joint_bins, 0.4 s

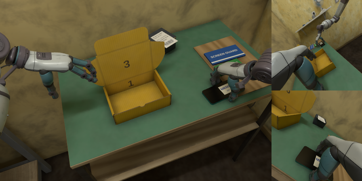R joints 43 47 -34 112 36 -68 30, 679 -248 20, 1 1 -100, 98 19 1, 83, tips 21 6 153, 30 109 154, 6 109 154. L joints 62 49 -25 89 100 -89 -58, 699 313 204, 3 -18 -98, -12 98 -18, 119, tips 22 14 151, 30 -129 154, 6 -130 154. Torso joints 509. Base. Camera 197 147 710, 64 -5 -77, -20 -97 -10

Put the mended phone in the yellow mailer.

128 128 128 128 128 128 128 144 128 136 128 128 121 128 128 120 128 128 128 128 128 128 128 128 255 128 128 128 128 128 128 128 128 128 128 128 128 128
